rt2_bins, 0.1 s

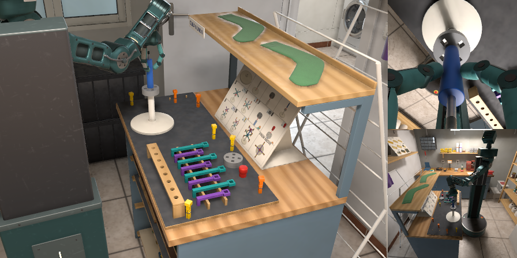R 458 -419 269, 0 0 -100, -91 -41 0, 23, tips 0 -21 152, 17 10 152, -17 10 152. Base. Camera -940 -53 834, 80 -32 -51, -36 -93 1

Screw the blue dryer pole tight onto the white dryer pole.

0 128 128 128 128 127 147 217 128 128 128 127 128 127 129 128 127 128 128 128
